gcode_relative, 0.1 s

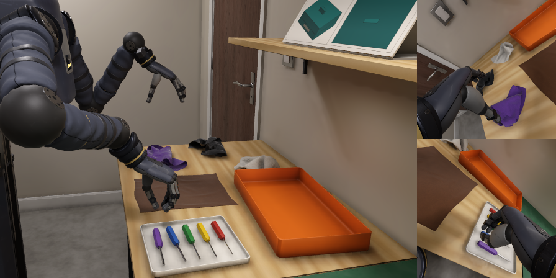R 345 -241 73, 0 0 -100, 100 6 0, 6, tips 15 37 124, 21 57 125, 4 57 125, -13 58 121, -28 60 109. L 413 252 240, 0 0 -100, -100 0 0, 96, tips 15 12 123, 21 -106 124, 4 -106 125, -13 -107 122, -28 -104 102. Base. Camera 265 -1173 520, 20 94 -28, 98 -20 2

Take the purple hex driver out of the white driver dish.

T1 G91 G1 X-1.6 Y-4.2 Z-2.1 A0.0 B0.0 C0.0 S20.3
T1 M100 (thumb) 0.0 -3.2 -1.0
T1 M100 (index) 0.0 2.1 -1.0
T1 M100 (middle) 0.0 2.1 -0.4
T1 M100 (ring) 0.0 2.0 0.0
T1 M100 (little) -1.0 2.0 0.0
